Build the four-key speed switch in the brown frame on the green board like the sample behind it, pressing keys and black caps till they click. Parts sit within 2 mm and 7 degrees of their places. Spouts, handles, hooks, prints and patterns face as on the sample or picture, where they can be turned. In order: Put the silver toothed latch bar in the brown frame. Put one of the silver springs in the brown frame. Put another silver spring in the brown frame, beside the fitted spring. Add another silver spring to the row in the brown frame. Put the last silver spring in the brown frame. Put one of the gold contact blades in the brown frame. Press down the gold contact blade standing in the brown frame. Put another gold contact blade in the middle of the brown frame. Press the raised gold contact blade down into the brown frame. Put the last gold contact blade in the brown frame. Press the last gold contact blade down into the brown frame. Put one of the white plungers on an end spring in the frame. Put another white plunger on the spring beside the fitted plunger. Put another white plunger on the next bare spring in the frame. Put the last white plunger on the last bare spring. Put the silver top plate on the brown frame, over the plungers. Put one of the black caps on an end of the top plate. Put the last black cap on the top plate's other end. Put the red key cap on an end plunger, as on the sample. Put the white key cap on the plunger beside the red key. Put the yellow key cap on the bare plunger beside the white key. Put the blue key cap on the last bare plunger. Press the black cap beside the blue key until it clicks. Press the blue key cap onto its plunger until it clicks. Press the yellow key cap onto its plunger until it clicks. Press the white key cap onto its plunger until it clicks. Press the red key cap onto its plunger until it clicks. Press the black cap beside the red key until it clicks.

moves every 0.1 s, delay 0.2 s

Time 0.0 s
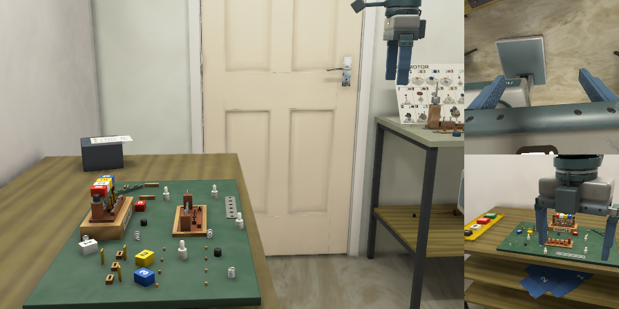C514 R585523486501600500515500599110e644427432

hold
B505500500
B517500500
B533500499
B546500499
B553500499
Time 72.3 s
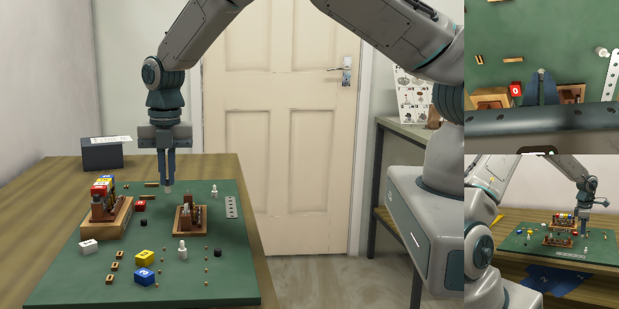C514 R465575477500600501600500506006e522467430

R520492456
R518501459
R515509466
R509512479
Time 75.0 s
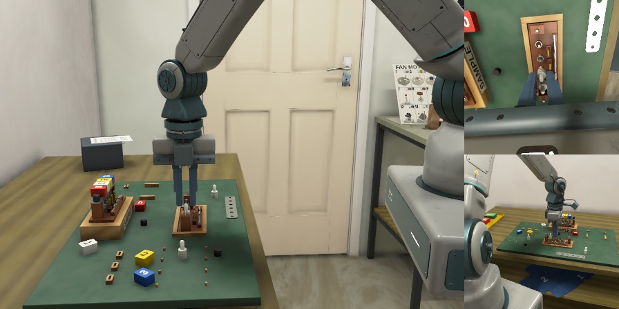C514 R477576449501600501600499507014e532458413

R510484532
R513490542
R515496548
R515501549
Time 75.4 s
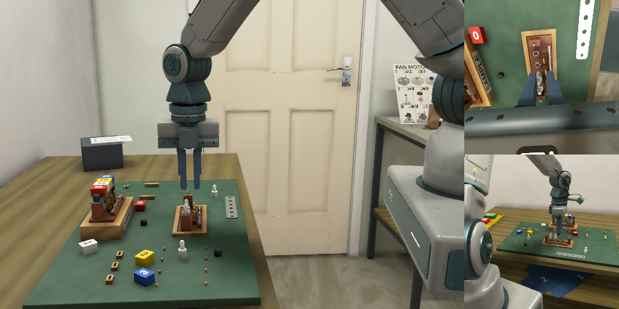C514 R480570456500600501600500507014e535454417

R515506546500500500506
R513510541
R510512531
R505512518
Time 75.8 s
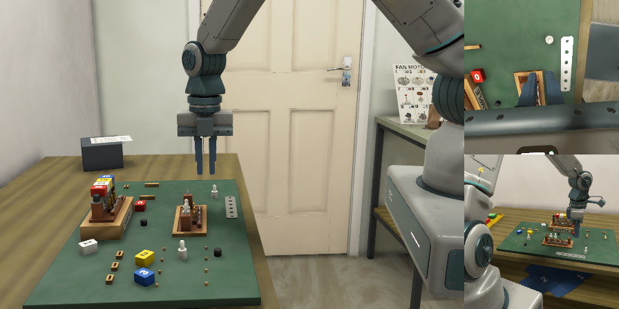C514 R486570477500600500600500506016e534453429

R502509508
hold
hold
hold
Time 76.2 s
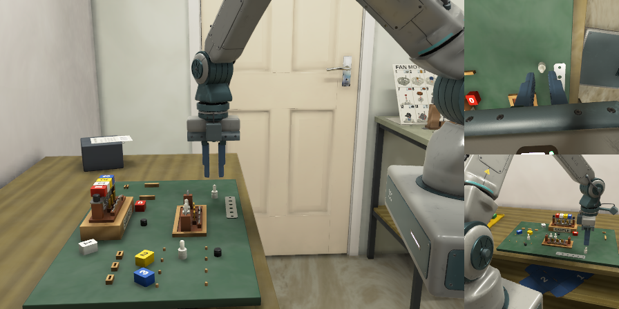C514 R489574486501600500600499506020e531456436

R500507500e496505499
R500513500e493508501
R500517499e492509503
R501516499e493508504
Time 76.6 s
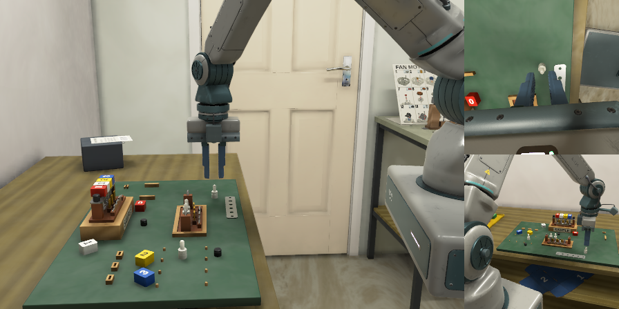C514 R489576486500600501600500507020e530457436

R501510500e495505503
Re498502501
hold
R500500500
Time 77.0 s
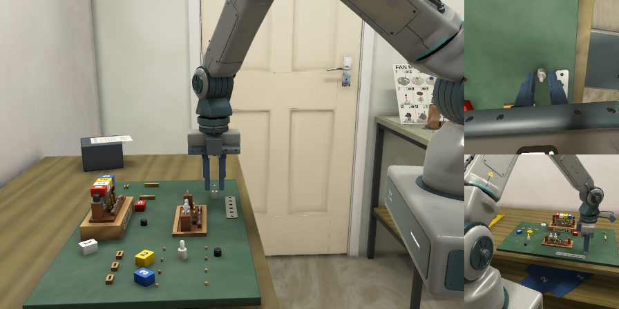C514 R489582486501600501600499507020e527460437

R500500500499500500487
hold
hold
hold
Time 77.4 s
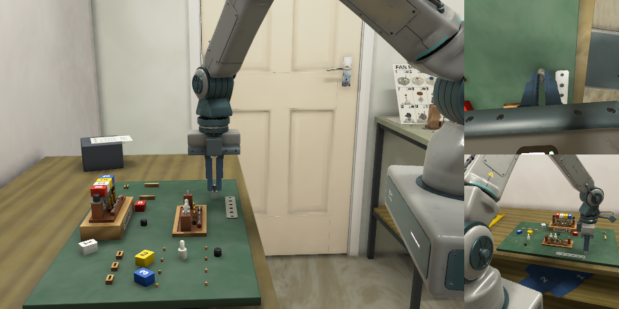C514 R489582486501600500600500506006e527460437

hold
R500500500500500500497
hold
hold
R500494499500500500507
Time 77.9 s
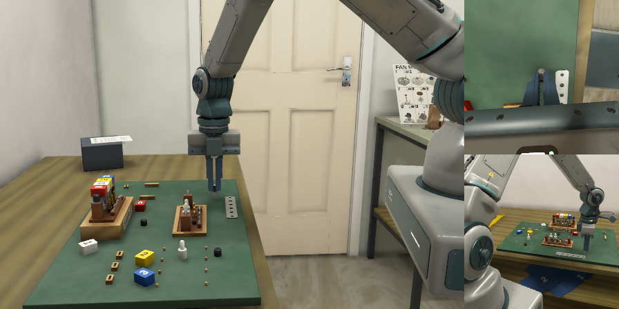C514 R489582486501600500600500506006e527460437

R499488497
R495481488
R491476477
R487474467
